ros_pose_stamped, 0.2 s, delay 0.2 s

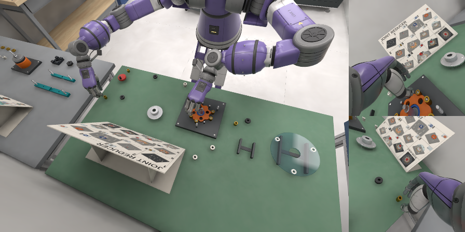R 553 -470 50, 0 0 -100, 87 50 0, 25, tips 15 27 124, 23 67 125, 6 66 125, -10 40 66. L 526 33 90, 29 -5 -96, -94 16 -29, 29, tips 16 -25 124, 23 -69 125, 6 -69 125, -10 -40 66. Base. Camera 876 135 696, -42 -24 -88, -36 93 -8
right_pose: {position: {x: 0.5529, y: -0.4703, z: 0.0501}, orientation: {x: 0.501, y: 0.865, z: -0.001, w: 0.001}}
right_gripper: {position: 0.0246}
right_thumb: {thumb_x: 0.0145, thumb_y: 0.0269, thumb_z: 0.1241}
right_index: {index_x: 0.0232, index_y: 0.0667, index_z: 0.1251}
right_middle: {middle_x: 0.0059, middle_y: 0.0663, middle_z: 0.1251}
right_ring: {ring_x: -0.0100, ring_y: 0.0404, ring_z: 0.0660}
left_pose: {position: {x: 0.5257, y: 0.0334, z: 0.0900}, orientation: {x: -0.636, y: 0.757, z: -0.113, w: 0.095}}
left_gripper: {position: 0.0291}
left_thumb: {thumb_x: 0.0159, thumb_y: -0.0246, thumb_z: 0.1243}
left_index: {index_x: 0.0234, index_y: -0.0689, index_z: 0.1252}
left_middle: {middle_x: 0.0059, middle_y: -0.0686, middle_z: 0.1255}
left_ring: {ring_x: -0.0098, ring_y: -0.0399, ring_z: 0.0657}
base: {forward: 0.0000, left: 0.0000, turn_left: 0.000}

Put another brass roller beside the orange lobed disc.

right_pose: {position: {x: 0.5550, y: -0.4645, z: 0.0443}, orientation: {x: 0.501, y: 0.865, z: 0.000, w: 0.002}}
right_gripper: {position: 0.0247}
right_thumb: {thumb_x: 0.0147, thumb_y: 0.0268, thumb_z: 0.1242}
right_index: {index_x: 0.0231, index_y: 0.0666, index_z: 0.1251}
right_middle: {middle_x: 0.0058, middle_y: 0.0663, middle_z: 0.1251}
right_ring: {ring_x: -0.0101, ring_y: 0.0404, ring_z: 0.0661}
left_pose: {position: {x: 0.5238, y: 0.0426, z: 0.0938}, orientation: {x: -0.627, y: 0.766, z: -0.111, w: 0.088}}
left_gripper: {position: 0.0249}
left_thumb: {thumb_x: 0.0154, thumb_y: -0.0277, thumb_z: 0.1234}
left_index: {index_x: 0.0234, index_y: -0.0679, index_z: 0.1251}
left_middle: {middle_x: 0.0059, middle_y: -0.0666, middle_z: 0.1245}
left_ring: {ring_x: -0.0098, ring_y: -0.0399, ring_z: 0.0658}
base: {forward: 0.0001, left: 0.0000, turn_left: 0.000}
